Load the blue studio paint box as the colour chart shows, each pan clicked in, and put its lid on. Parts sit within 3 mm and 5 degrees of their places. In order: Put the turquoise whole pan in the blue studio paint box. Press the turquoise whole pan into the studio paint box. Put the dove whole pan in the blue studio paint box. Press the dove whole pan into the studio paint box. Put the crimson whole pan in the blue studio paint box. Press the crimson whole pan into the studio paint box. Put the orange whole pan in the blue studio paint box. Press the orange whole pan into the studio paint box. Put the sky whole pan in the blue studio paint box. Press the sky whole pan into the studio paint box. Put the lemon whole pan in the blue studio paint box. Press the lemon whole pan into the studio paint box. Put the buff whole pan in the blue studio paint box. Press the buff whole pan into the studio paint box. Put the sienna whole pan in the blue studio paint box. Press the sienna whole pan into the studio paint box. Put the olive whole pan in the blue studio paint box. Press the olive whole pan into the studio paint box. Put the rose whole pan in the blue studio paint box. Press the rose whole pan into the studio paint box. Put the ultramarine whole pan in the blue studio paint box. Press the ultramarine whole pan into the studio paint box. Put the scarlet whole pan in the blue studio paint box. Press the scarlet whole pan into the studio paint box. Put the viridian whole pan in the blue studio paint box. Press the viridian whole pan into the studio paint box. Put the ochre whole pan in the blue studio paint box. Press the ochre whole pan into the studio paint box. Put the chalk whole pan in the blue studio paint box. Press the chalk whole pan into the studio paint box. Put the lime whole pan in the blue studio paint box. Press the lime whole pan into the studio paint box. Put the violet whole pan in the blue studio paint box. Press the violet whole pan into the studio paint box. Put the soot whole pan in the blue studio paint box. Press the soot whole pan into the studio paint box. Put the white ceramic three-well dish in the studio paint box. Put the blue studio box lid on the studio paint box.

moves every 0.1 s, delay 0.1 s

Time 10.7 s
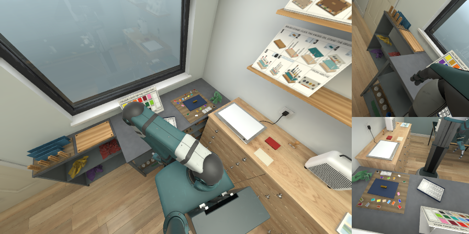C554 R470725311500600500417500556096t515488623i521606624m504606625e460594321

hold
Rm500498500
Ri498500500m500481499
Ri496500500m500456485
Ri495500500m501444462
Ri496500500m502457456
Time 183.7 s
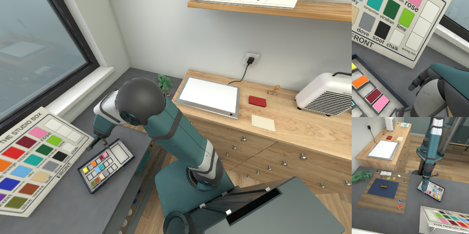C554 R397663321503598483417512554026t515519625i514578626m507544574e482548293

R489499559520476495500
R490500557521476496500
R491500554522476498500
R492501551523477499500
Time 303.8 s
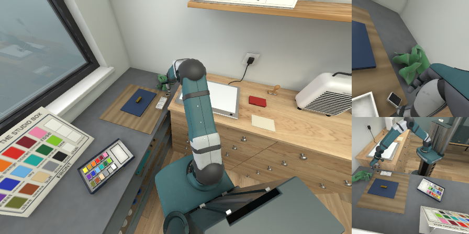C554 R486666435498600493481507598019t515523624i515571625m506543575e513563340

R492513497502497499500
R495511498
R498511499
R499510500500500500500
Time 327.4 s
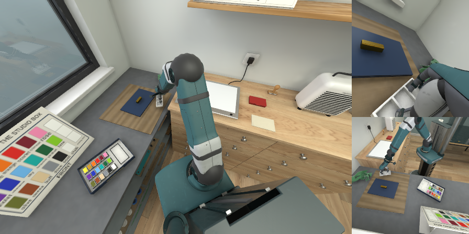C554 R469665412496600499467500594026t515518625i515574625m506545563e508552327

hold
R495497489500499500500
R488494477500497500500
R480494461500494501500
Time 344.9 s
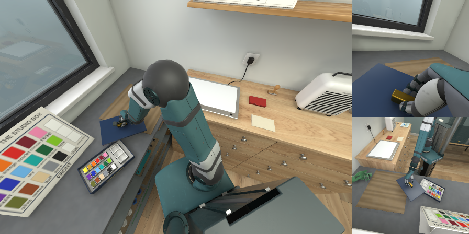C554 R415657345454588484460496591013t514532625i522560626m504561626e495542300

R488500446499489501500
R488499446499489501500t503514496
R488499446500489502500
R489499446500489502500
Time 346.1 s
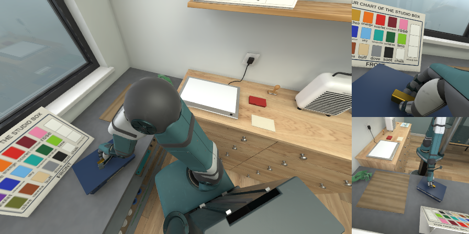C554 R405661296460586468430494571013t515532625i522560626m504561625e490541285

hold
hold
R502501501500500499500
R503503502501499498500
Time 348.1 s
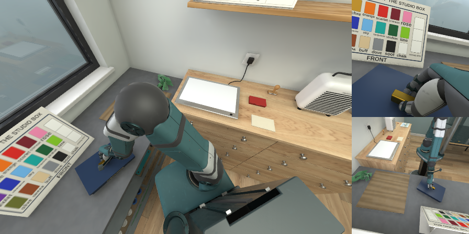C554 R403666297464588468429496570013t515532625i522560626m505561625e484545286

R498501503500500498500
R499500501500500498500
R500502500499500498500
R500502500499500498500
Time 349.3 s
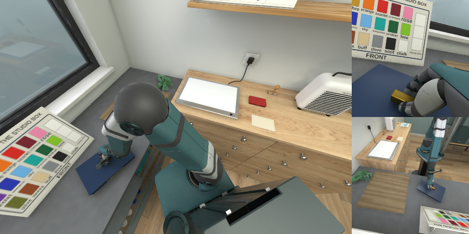C554 R403667297467589467429500570016t515530625i522560626m504560625e484545286

R501480500t500496500i500504500m500505500
R500473500t500485499i500517499m500514500
R500471500i500518499m500515500
R500464500m500513500
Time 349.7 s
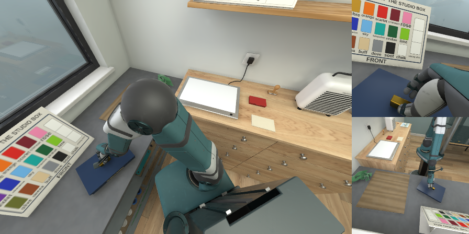C554 R403660297467589467429500570026t515525625i522566626m504567625e490542285

R500458500
R500458500i500501500
R500465500
R500480500
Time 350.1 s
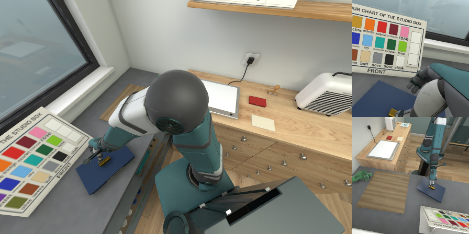C554 R403645297467589467429499570050t515514624i522580625m504579625e502536282

hold
hold
R500500500
hold
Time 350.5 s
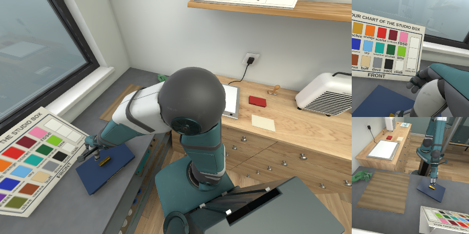C554 R403640297467589467429500570051t515514624i522579625m504580625e506535281

hold
hold
hold
hold
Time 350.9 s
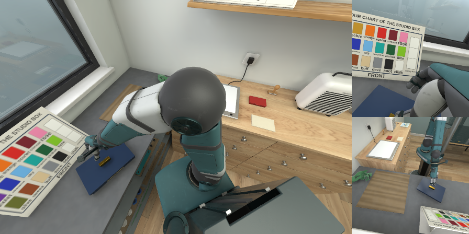C554 R403639297467589467429500570051t515514624i522579625m504580625e506535281

hold
hold
hold
hold
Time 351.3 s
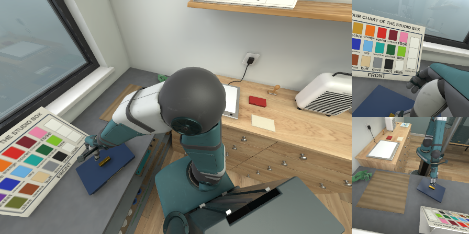C554 R403639297467589467429500570051t515514624i522579625m504580625e506535281

hold
hold
hold
hold
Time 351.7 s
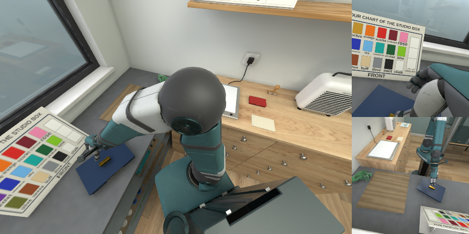C554 R403639297467589467429500570051t515514624i522579625m504580625e506535281

done
